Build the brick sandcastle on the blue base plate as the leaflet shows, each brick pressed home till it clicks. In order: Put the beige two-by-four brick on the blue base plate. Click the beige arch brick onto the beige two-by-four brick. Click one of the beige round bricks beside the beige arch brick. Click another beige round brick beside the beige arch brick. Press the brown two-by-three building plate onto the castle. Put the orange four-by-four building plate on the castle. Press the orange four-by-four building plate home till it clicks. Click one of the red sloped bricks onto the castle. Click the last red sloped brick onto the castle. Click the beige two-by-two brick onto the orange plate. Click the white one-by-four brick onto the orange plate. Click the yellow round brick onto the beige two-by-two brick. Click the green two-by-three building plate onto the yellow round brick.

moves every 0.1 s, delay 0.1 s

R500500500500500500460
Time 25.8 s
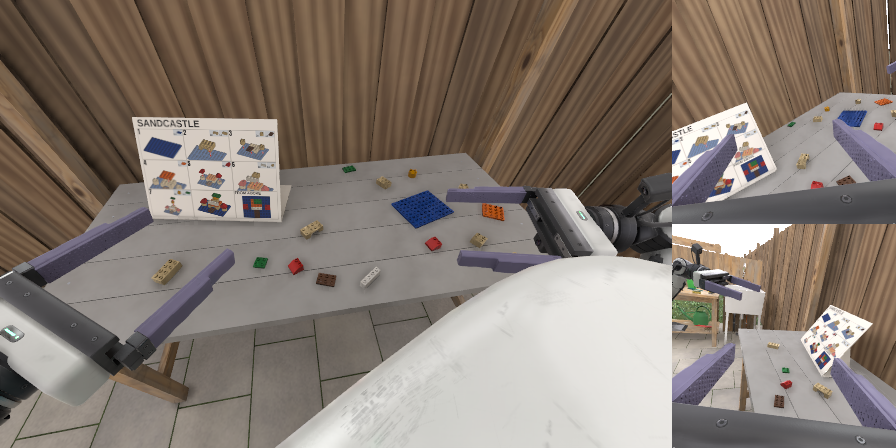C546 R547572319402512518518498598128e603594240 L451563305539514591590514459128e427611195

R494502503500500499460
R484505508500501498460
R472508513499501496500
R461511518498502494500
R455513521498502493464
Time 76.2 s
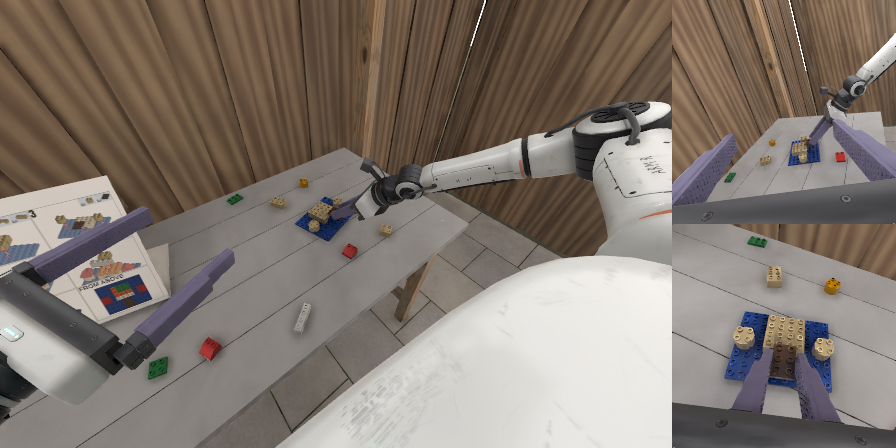C546 R501629388441570540556500583031e593541326 L451563305539514591590514459128e427611195

hold
hold
R500507499499500499500
R500514498
R500515499
R500513500
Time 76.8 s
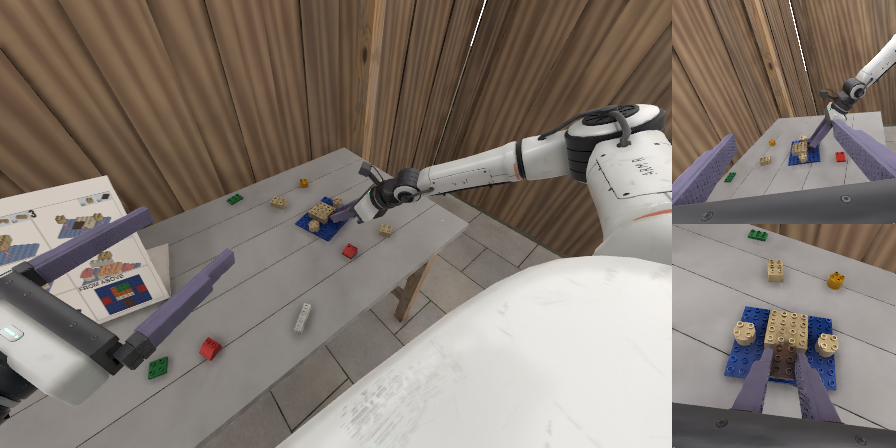C546 R501634387441571539556500583031e592543326 L451563305539514591590514459128e427611195

R500509500
R500506500500500499500
R501506499
R502509499499500498500
R504514497498500497500
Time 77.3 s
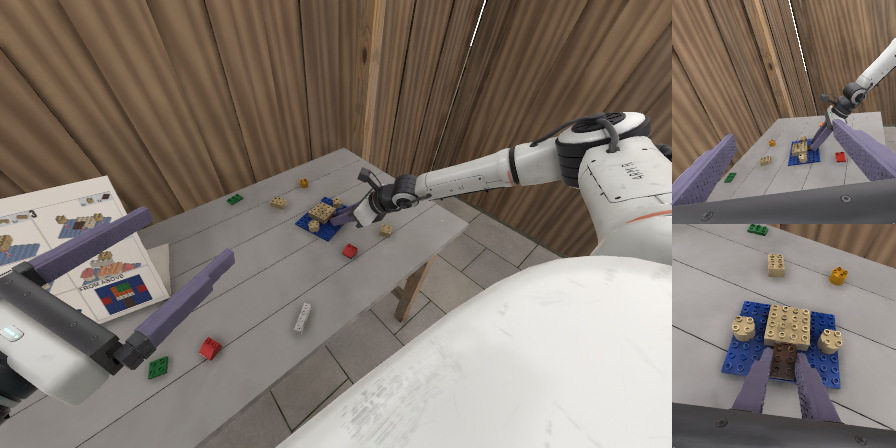C546 R501636388442571540555499583031e591545327 L451563306539513591590514459128e427611195

R505518496497500497500
R506523495496501496500
R507526495496501495500
R506522495
hold
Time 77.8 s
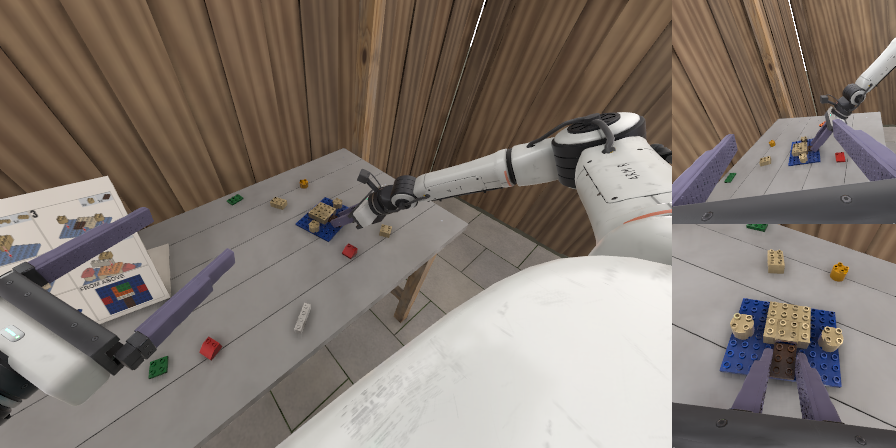C546 R501638388442572539556499583031e590545328 L451563306539513591590514459128e427611196

hold
R507525494496500495500
R508527494
R508528493496500494500
hold
hold
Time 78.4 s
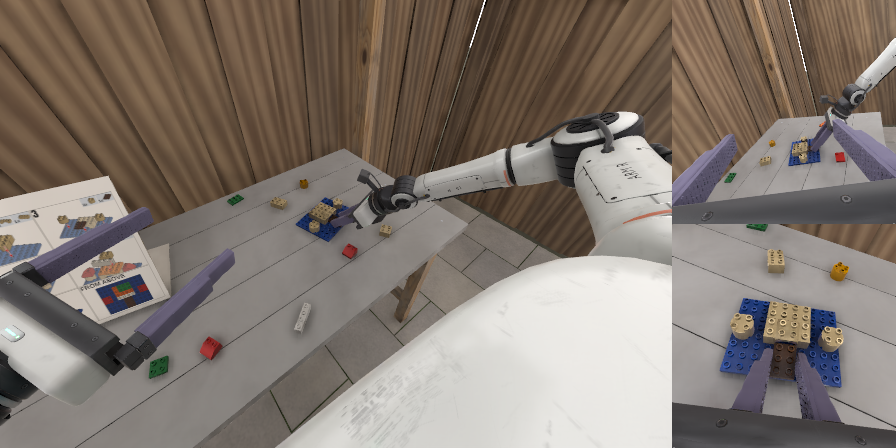C546 R501638388442572539556499583031e590545328 L451563306539513591590515459128e427611196

hold
R506521495497500496500
R504514496498500497500
R502508498499500498500
R500502499500500499510
R500501499500500500506
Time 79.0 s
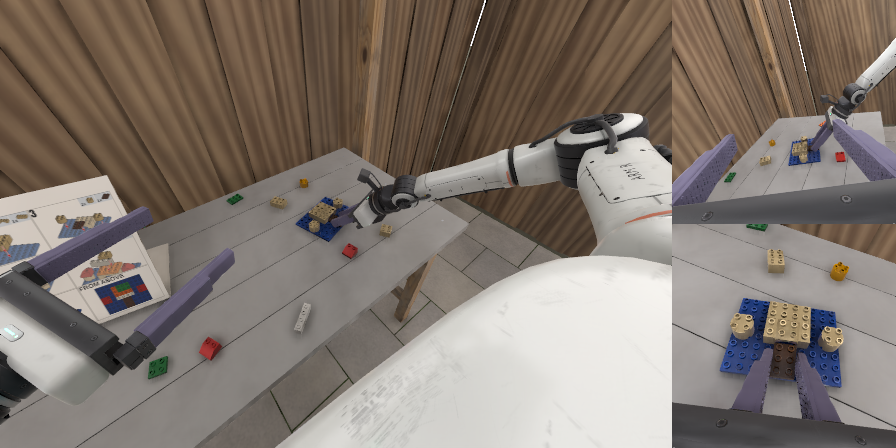C546 R501637387442572539556499583031e591545327 L451563305539514591590514459128e427611195

R500500500
hold
hold
R500501500
hold
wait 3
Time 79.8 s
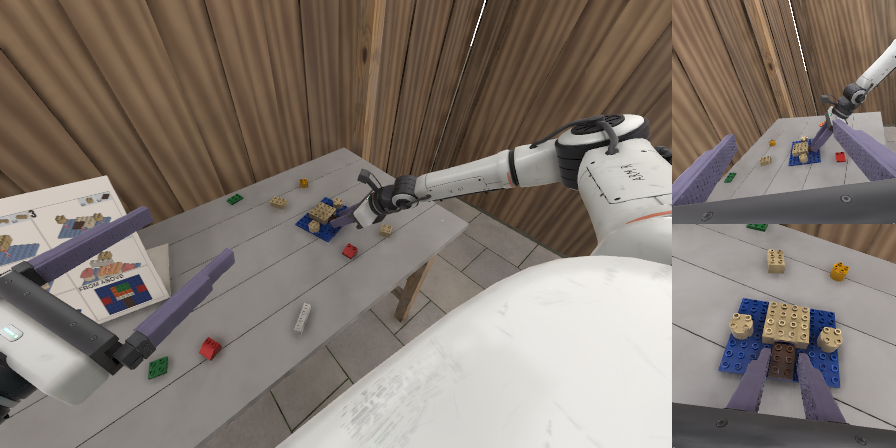C546 R501637387442572539556499583037e591545327 L451563305539514591590514459128e427611195

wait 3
R500502500
hold
hold
R501490501
R503480502499501500500
R512478510500508500500
R524485517500514500500
R531491523500517500500
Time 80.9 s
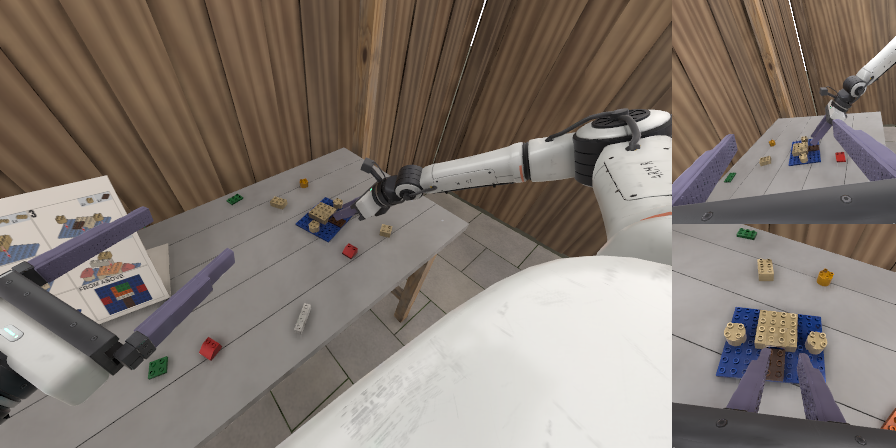C546 R507630391447572545565500576037e596543324 L451563305539514591590514459128e427611195

R532493524500518500540
R533494524501519500540
R533495523501519501540
R533495522500518501540e504499497
R533495522500518500528e502496499
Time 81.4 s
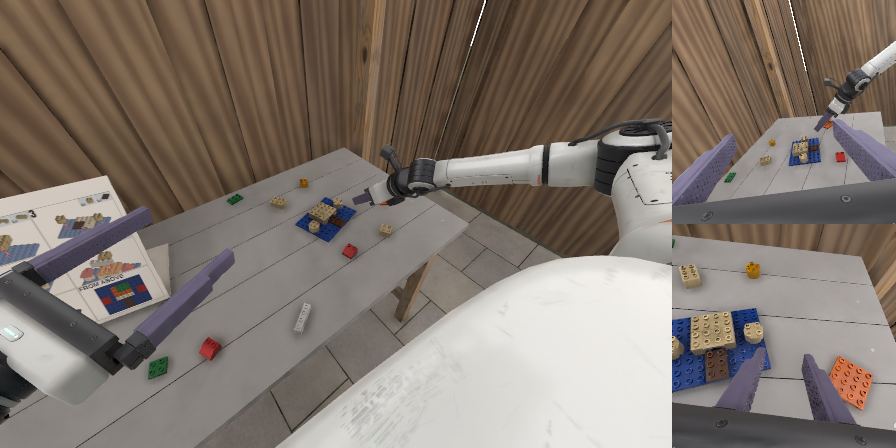C546 R525627404465571561587500550071e601545320 L451563305539514591590514459128e427611195

R533495522501519500500
R533496522501519500500
R532499521500517500500
R528504518500515500500
R519509512500511500500
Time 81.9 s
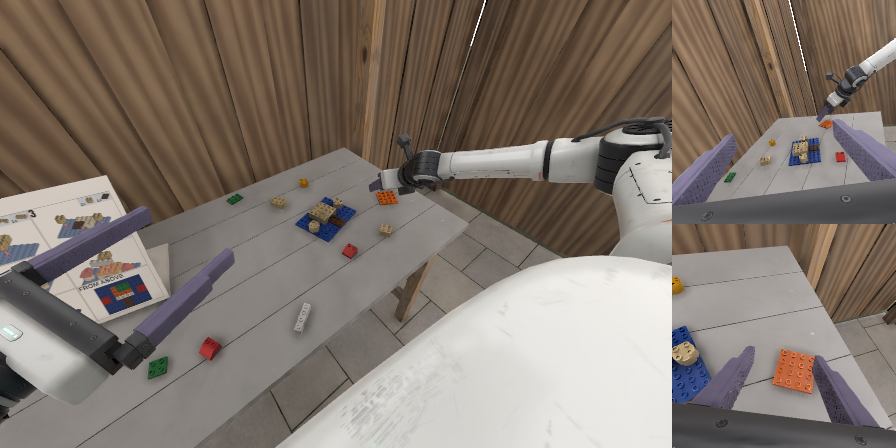C546 R542625415486571569598500519077e600545321 L451563305539514591590514459128e427611195

R510512506500506500500
R504508503
hold
hold
hold
hold
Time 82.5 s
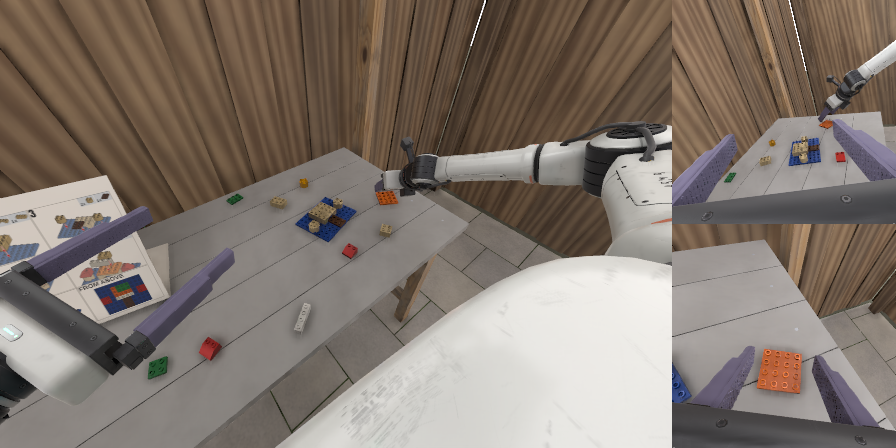C546 R545629417490571570599500514077e598546322 L451563305539514591590514459128e427611195

R499510503
R499520506501500499500
R499524505
R499520503500500500500
R500511501
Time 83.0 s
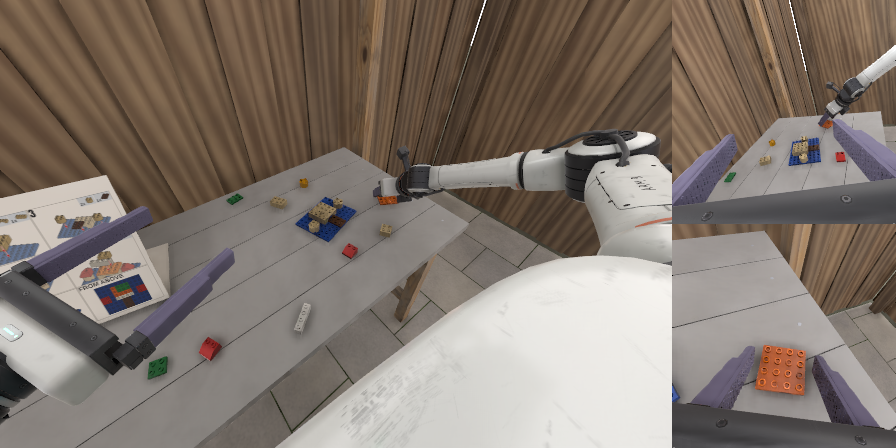C546 R545637419491571570599500514077e594550324 L451563305539514591590514459128e427611195

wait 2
R500500500500500500460
R500500500500500500460
R500501500500500500460
hold
R500500500500500500460
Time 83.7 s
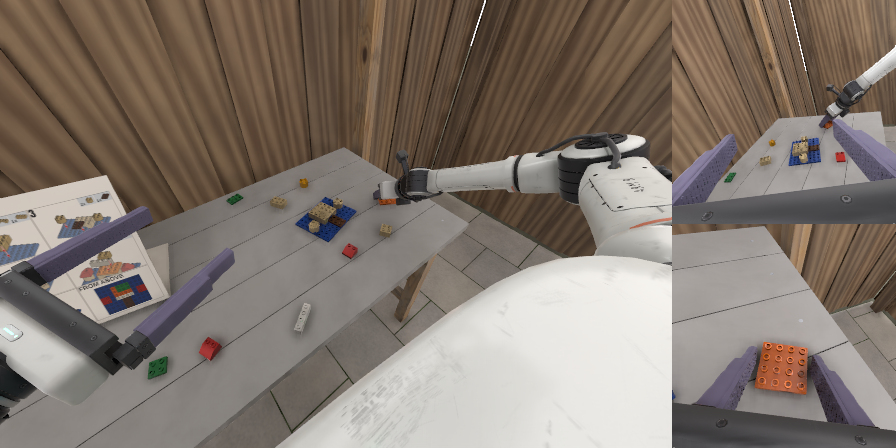C546 R544638419490571570599500514063e594551324 L451563305539514591590514459128e427611195

R500500500500500500490
R500500500500500500490
R500500500500500500490
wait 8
R500489500
R498478499500499500500e506488498
R487470495500495500500
R475467491500490500500
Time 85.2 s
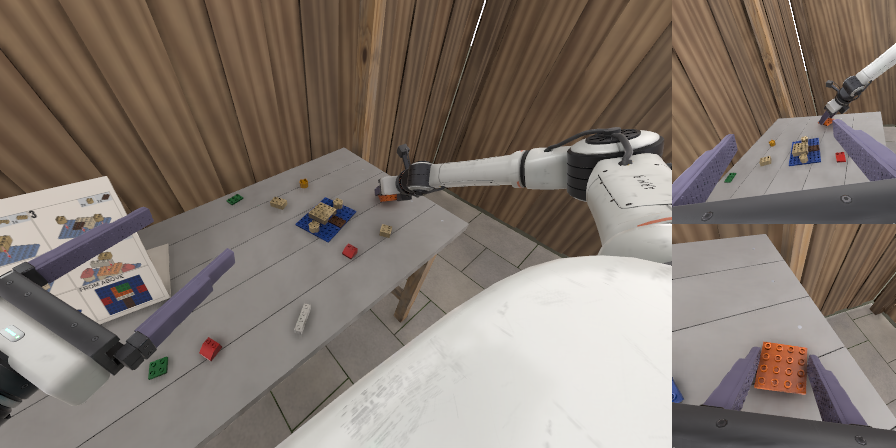C546 R542631418488571570599500517063e596548323 L451563305539513591590514459128e427611195

R467467488500486500500
R463468486500484500500
R461470486500483500500
R460475485500483500500
R460483485500483500500
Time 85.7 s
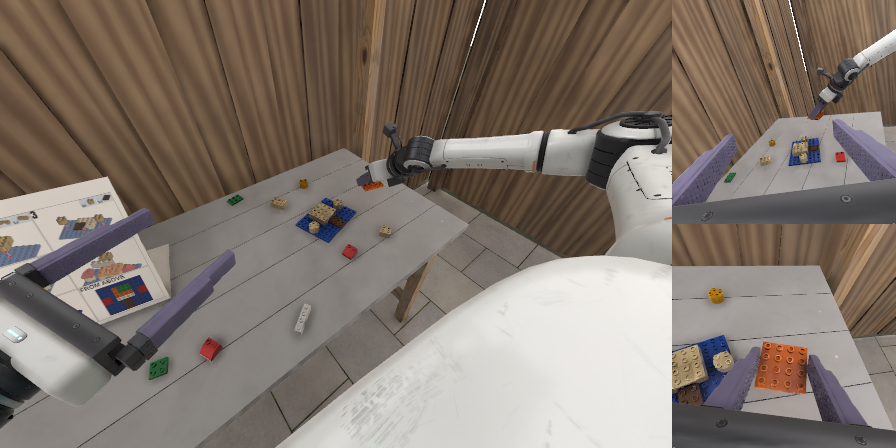C546 R522615410469571564589499545063e598543322 L451564305539514591590514459128e427611194

R460492484499483500500e491494507
R461502484499483500500e487496509
R462510485500483501500e486501509
R462518484500483501500e483503510
R462522484500483500500e479507511
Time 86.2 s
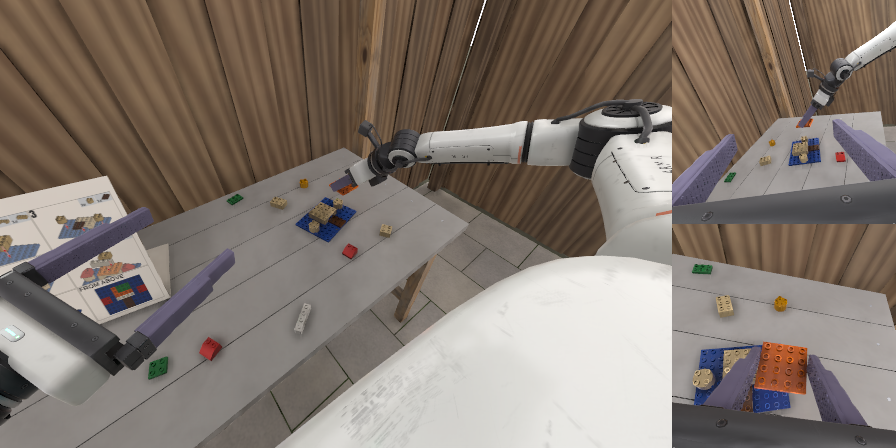C546 R501616402450571550571500571063e591541327 L451563305539514591590514459128e427611195

R466525485500485500500e479509510
R472527487500488500500e479510509
R482523492501492500500e486509505
R492515496500496500500e490506504
R498508498
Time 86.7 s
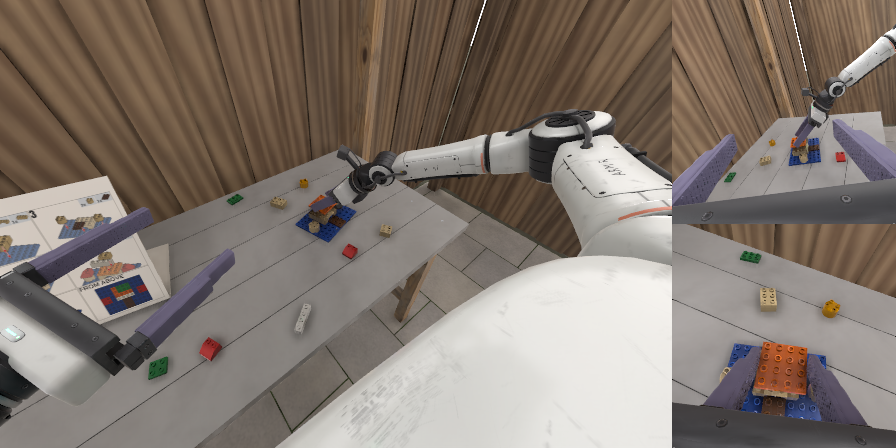C546 R488628396442571540556500583063e582546331 L451563305539514591590514459128e427611195

R500502500
hold
hold
R500504499501500500500
R501507498
R501508498
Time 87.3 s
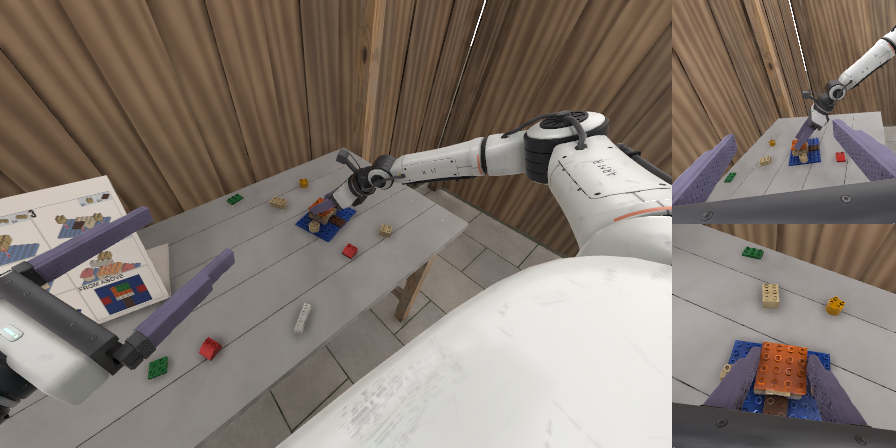C546 R488630396442571540556499583063e582546331 L451563305539514591590514459128e427611195

R501506499
R501505499499501499500
R502507499
R502510498
R503512498498500498500
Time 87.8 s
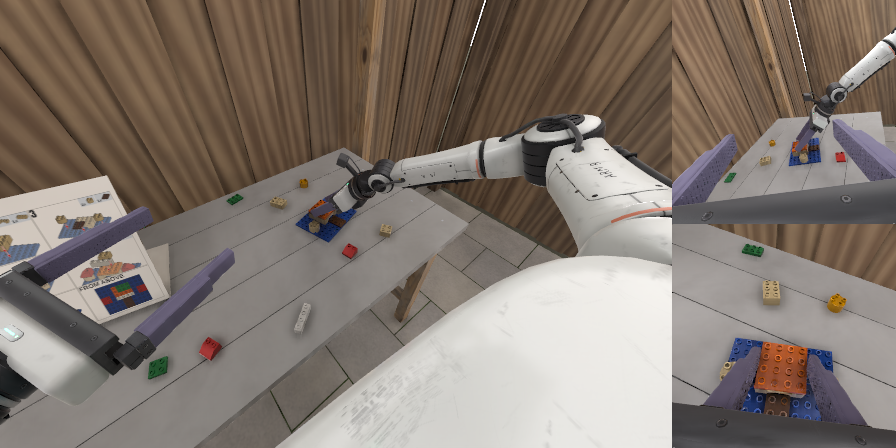C546 R488631396441570540556499583063e581547331 L451563305539513591590514459128e427611195

R503513498
hold
hold
R502510498499500498500
R502507499499500499500
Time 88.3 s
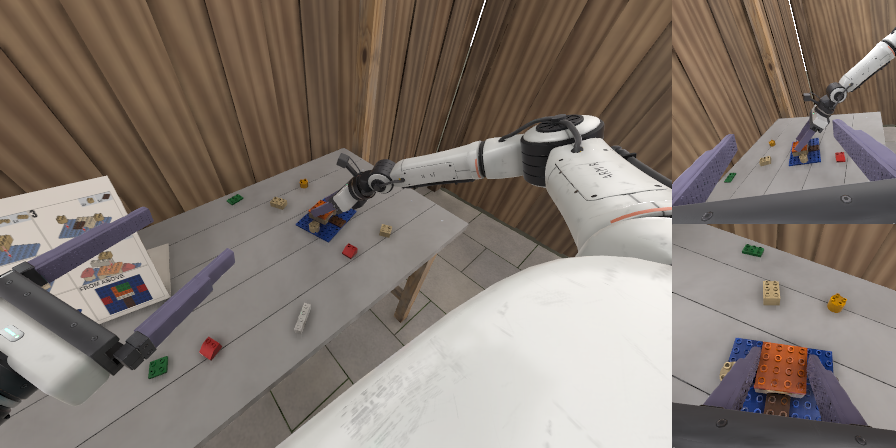C546 R488631396441570540556499583063e581547331 L451563306539513591590514459128e427611195

R501504499500500499500
R500501500500500500510
R500501500500500500506
hold
hold
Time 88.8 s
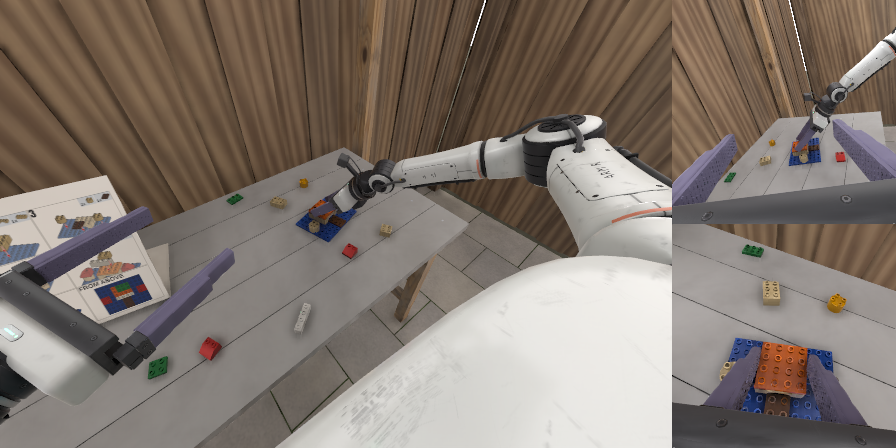C546 R488632395441570540556499583070e582547331 L451563305539514591590514459128e427611195

R500498501
R500494500
R500490500
R500491500
R499494500
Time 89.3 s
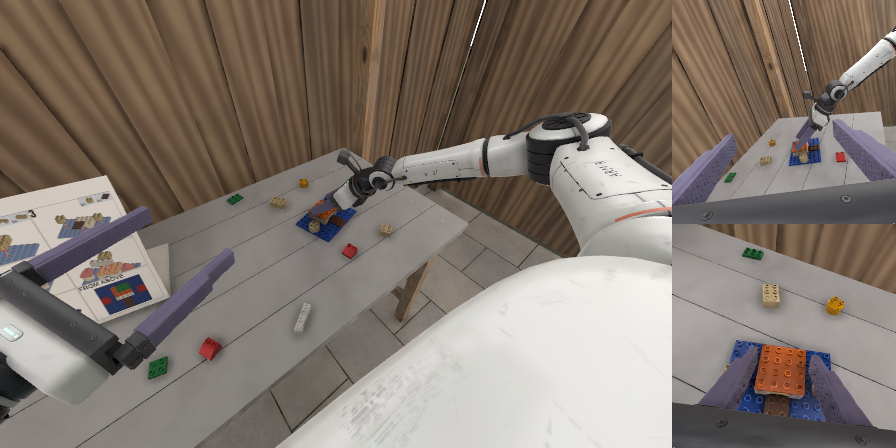C546 R488628396441570540556499583069e583546331 L451563305539514591590514459128e427611195

hold
hold
R500500500500500500460
R500500500500500500460
R500500500500500500460
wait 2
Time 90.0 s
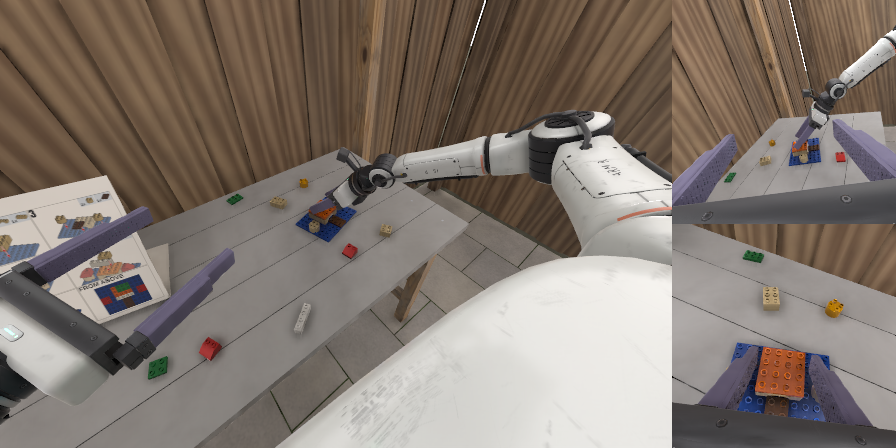C546 R488628396441570540556499583052e583546331 L451563305539514591590514459128e427611195

R500500500500500500474
hold
hold
R500501500
R500504500
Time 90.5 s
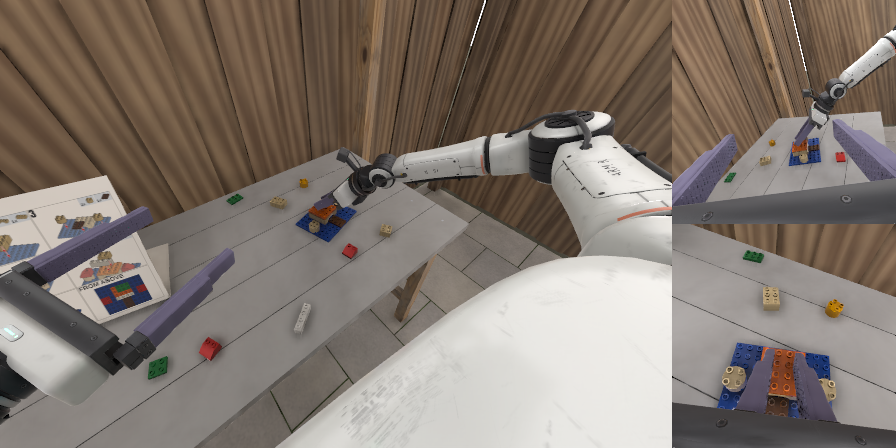C546 R488628396441570540556499583026e583546331 L451563305539514591590514459128e427611195

R500507500
R501509500499500500500
R502510498499500499500
R503512497498500498500
R505518495497500496500
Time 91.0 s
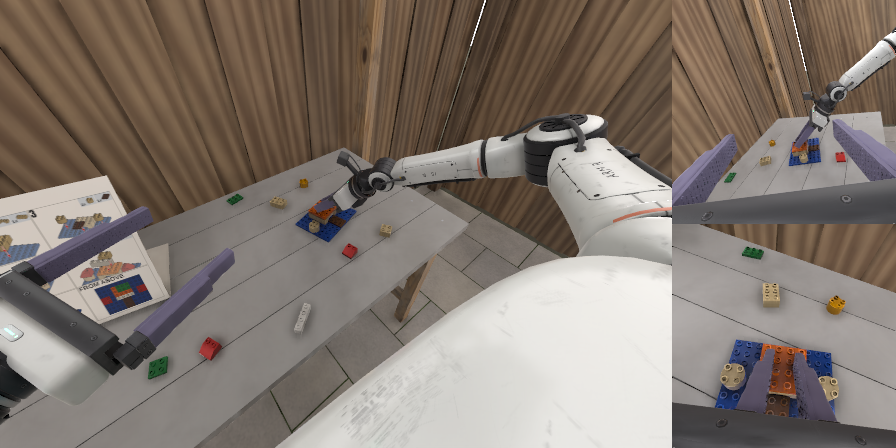C546 R488630396441570540556500583026e582547331 L451563306539513591590514459128e427611196

R507525494496500495500
R508531492496500494500
R510537491495500494500
R511541490494500493500
R511539490
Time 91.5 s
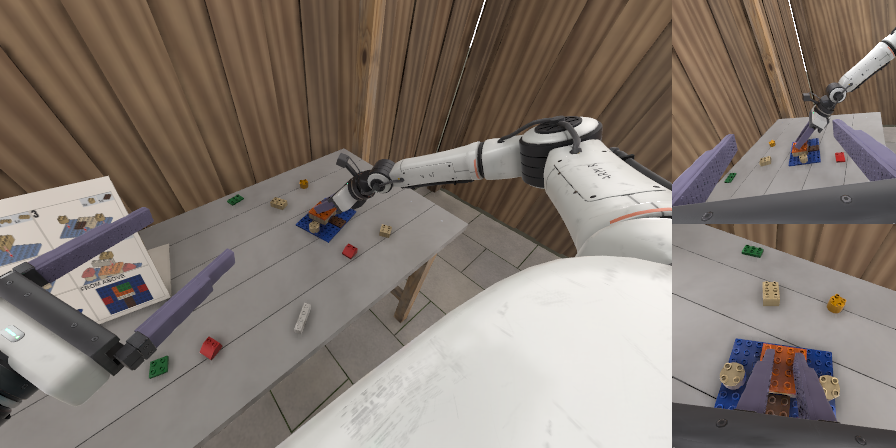C546 R488631397441570540556500583026e581548332 L451563306539513591590515459128e427611196

hold
hold
R511538490
R508530492495500494500
R506520495497500496500
R503511497498500498500
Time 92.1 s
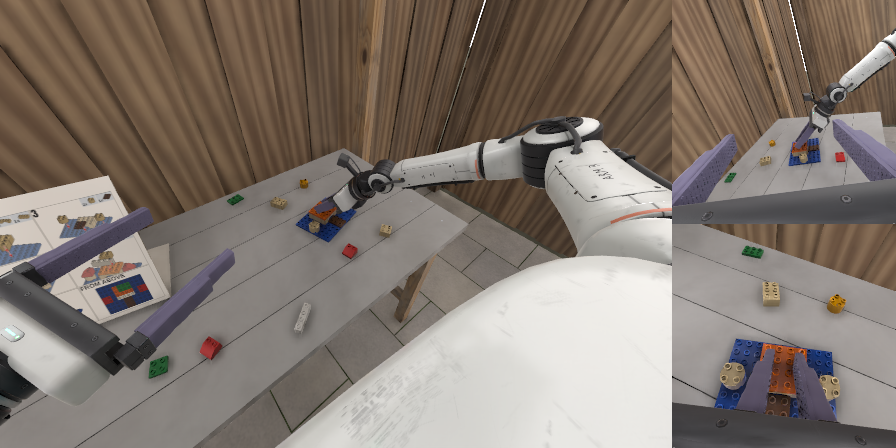C546 R488631396441570540556500583026e582548331 L451563306539513591590514459128e427611196

R501503500499500499500
R500501500500500499500e498497501
R500501500e498496501
hold
hold
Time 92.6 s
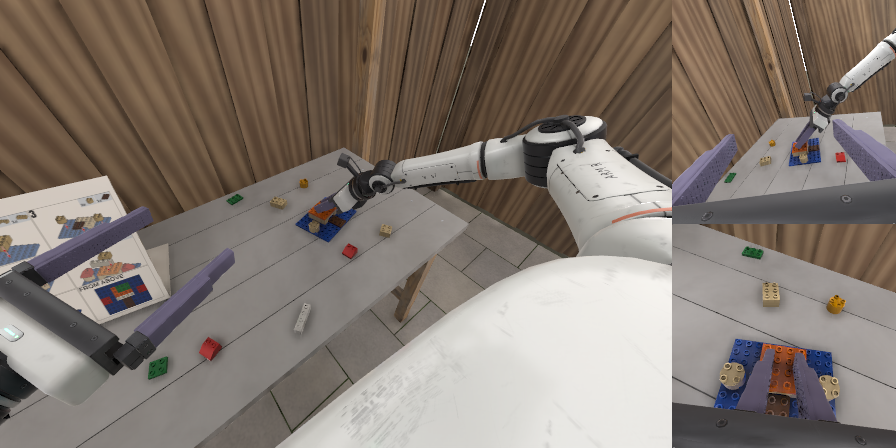C546 R488631396441570541556499583026e582547331 L451563305539514591590514459128e427611195

R500490499
R502481496
R510480483499501499500
R519488467498502498500
R525494459498502498500
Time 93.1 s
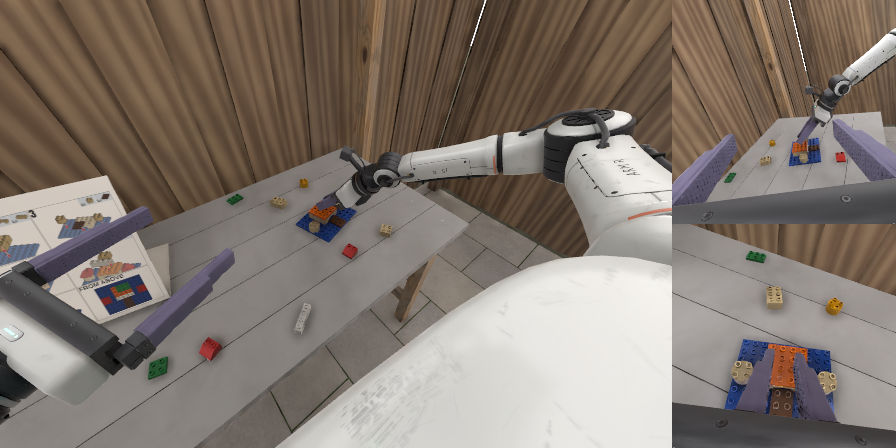C546 R493624388443571541558500582026e591544327 L451563305539513591590514459128e427611195

R526499456498502497520
R526501455498502497500
R526503455498502498500
R525506458498501498500
R522509463497501498500
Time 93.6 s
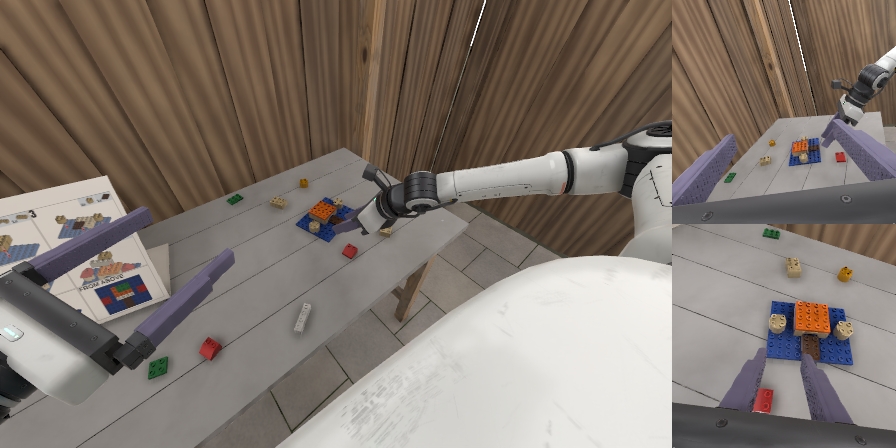C546 R507624365448575541561499579046e607543315 L451563305539513591590514459128e427611195

R513511476
R506513488
R502509495499500499500
hold
R500500500500500500500
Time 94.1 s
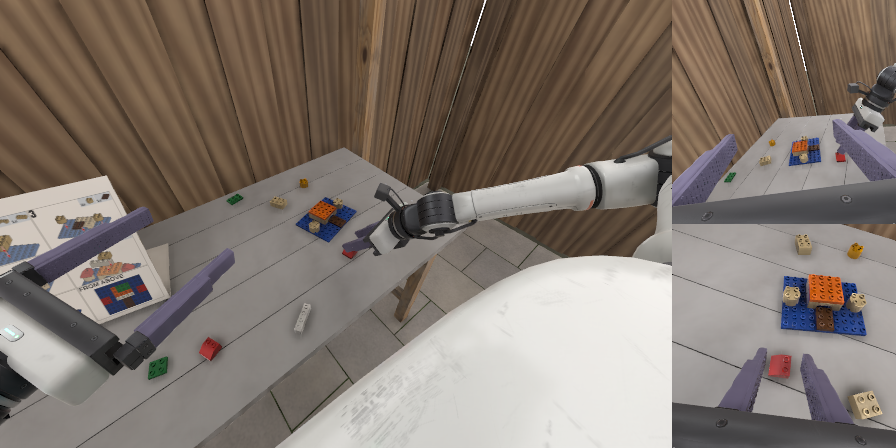C546 R511629357449577539561500579046e610543312 L451563305539514591590514459128e427611195

hold
R500501500
hold
R500501500
R498506501
R496512502e492502508
R495518502e490503510
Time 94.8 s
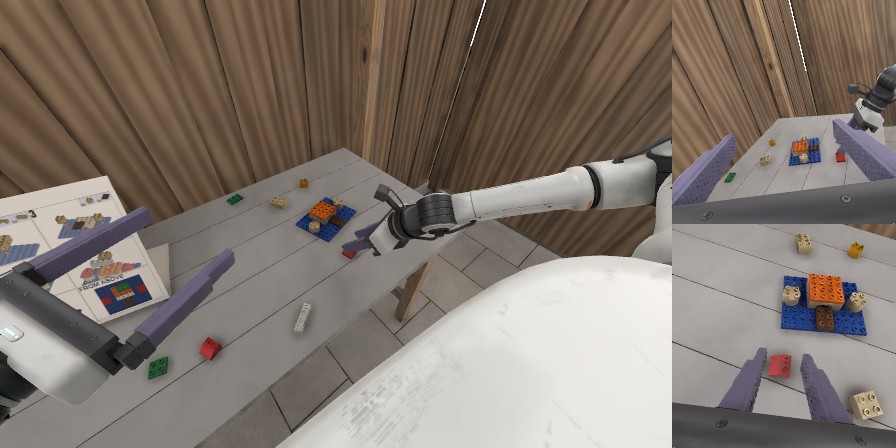C546 R510631358449577540561500579046e608544314 L451563305539514591590514459128e427611195

R495519502
R498517501
R499512500
R500506500
hold
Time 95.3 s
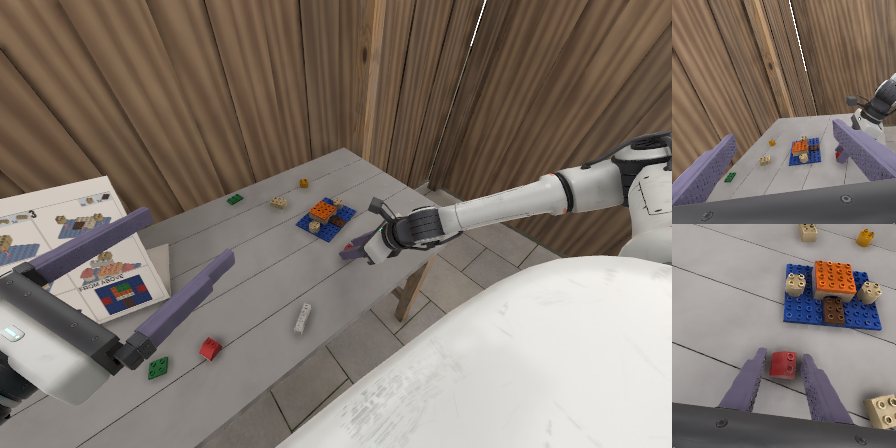C546 R509639358449577540561500579046e605547317 L451563305539514591590514459128e427611195

R500500500
R500500500500500500460
R500500500500500500460
R500501500500500500460
hold
R500500500
R500500500500500500490
R500500500500500500490
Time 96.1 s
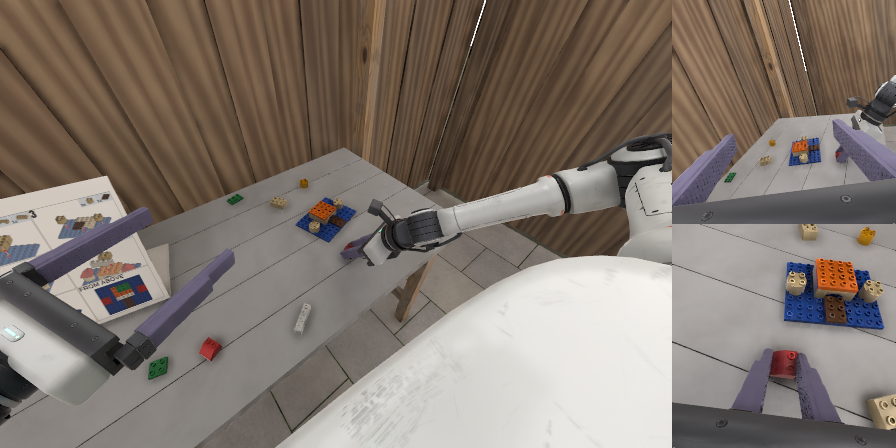C546 R509639358449576540561500579031e605547317 L451563305539514591590514459128e427611195

R500500500500500500490
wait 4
R500489501
R497478503
R484476513500499500500
R471479524500498500500
R463484531499497499500
